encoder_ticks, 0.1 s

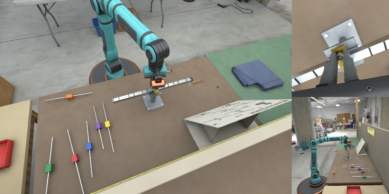R joints -9 2 92 0 86 28, 669 97 172, 0 0 -100, 33 95 0, 12. Camera 1066 -163 788, -46 25 -85, 44 90 3
1944,2066,3090,2048,3031,2369,12

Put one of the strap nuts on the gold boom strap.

1942,2066,3091,2046,3032,2780,0
